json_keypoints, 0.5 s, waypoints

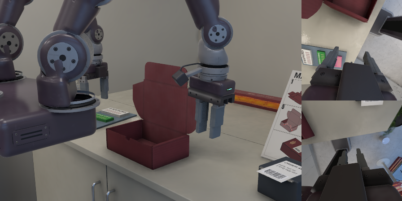R 312 -369 201, 1 8 -100, 0 -100 -8, 30. L 392 220 159, -1 -2 -100, -99 -16 1, 80. Base. Camera -343 -918 486, 64 73 -25, 75 -66 -1
{"right": {"points": [311.0, -377.8, 321.0, 312.1, -343.7, 203.2, 312.0, -393.9, 199.4]}, "left": {"points": [392.5, 222.2, 279.3, 342.5, 212.0, 159.8, 440.8, 227.9, 158.8]}, "base": [0.0, 0.0, 0.000]}

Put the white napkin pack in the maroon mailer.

{"right": {"points": [309.5, -380.0, 320.3, 310.5, -346.1, 202.5, 310.4, -396.4, 198.8]}, "left": {"points": [390.1, 220.0, 280.1, 340.5, 210.0, 160.5, 438.8, 226.0, 159.8]}, "base": [11.2, 33.9, 0.001]}
